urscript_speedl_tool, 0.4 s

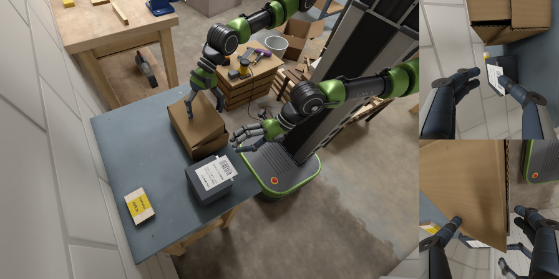R -4 549 460, 7 93 -36, 92 8 38, 93, tips 0 -58 145, 12 52 147, -12 52 147. L 100 540 312, -89 36 -28, 39 92 -4, 31, tips 0 24 146, 12 -24 147, -12 -24 147. Base. Camera 662, 2 85 53, 100 -2 0

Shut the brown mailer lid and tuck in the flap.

speedl(in_tool([0.012, 0.008, 0.031, 0.00, 0.00, 0.00]), a=5) # right
rq_move(70) # right
set_thumb([0.000, 0.006, 0.002]) # right
set_index([0.000, 0.000, 0.000]) # right
set_middle([0.000, 0.000, 0.000]) # right
speedl(in_tool([-0.040, 0.061, 0.019, -0.04, -0.34, -0.40]), a=5) # left
rq_move(192) # left
set_thumb([0.000, 0.000, 0.000]) # left
set_index([0.000, 0.000, 0.000]) # left
set_middle([0.000, 0.000, 0.000]) # left
set_base([0.000, 0.000, 0.000])
